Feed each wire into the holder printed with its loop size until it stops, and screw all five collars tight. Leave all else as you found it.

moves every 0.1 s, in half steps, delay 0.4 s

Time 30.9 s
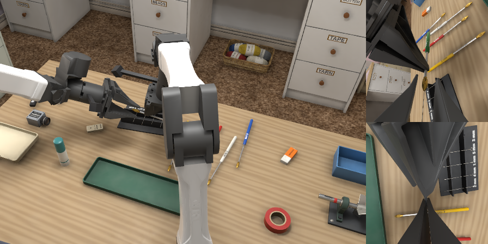C546 R479683431486599509517493598003 L473678430593536509470587460010

L501496504542510497500
L501492504583524491500
L501492504622536488500
L501492504649544484500
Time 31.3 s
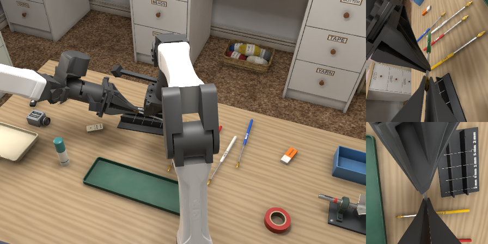C546 R479683431486599509517493598003 L473677430592537511470587461006

L500492503664550483500
L500494503671552482500
L500496503675554484500
L501496502677554483500
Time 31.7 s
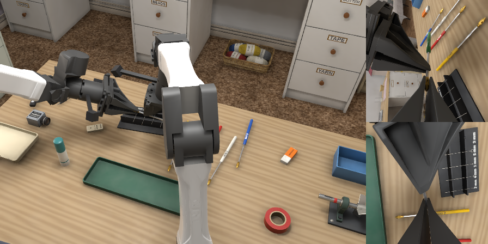C546 R479683431486598510517493598003 L473677430595530512470595499006

L498500501677554483500
L498502501677554483500
L498506501675554484500
L498508501674554485500
